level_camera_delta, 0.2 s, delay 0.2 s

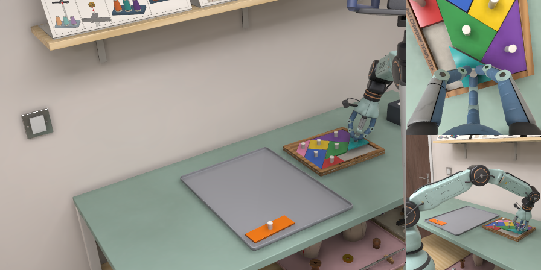R 485 915 1728, -32 95 -4, 33 15 93, 10, tips 0 -13 146, 11 6 146, -11 6 146. Base. Camera 965, -4 45 89, 100 9 0

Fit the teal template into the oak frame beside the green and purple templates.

R499509503500500500490t500515493i482488488m519490488 B500500500
